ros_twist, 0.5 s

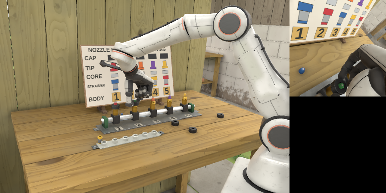R 665 -119 90, -2 -3 -100, 5 -100 3, 22, tips 23 36 154, 24 96 156, 9 63 97, -14 59 85, -31 57 77. Base. Camera 77 825 467, 48 -83 -29, -86 -51 5

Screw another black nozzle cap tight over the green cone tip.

twist: {linear: {x: 0.005, y: -0.004, z: -0.002}, angular: {x: -0.01, y: 0.00, z: 1.56}}
gripper: {position: 0.021}
thumb: {thumb_x: 0.000, thumb_y: 0.000, thumb_z: 0.000}
index: {index_x: 0.000, index_y: 0.000, index_z: 0.000}
middle: {middle_x: -0.002, middle_y: -0.004, middle_z: 0.010}
ring: {ring_x: -0.002, ring_y: 0.002, ring_z: 0.006}
little: {little_x: 0.002, little_y: 0.001, little_z: 0.001}
cmd_vel: {linear: {x: 0.000, y: 0.000}, angular: {z: 0.000}}
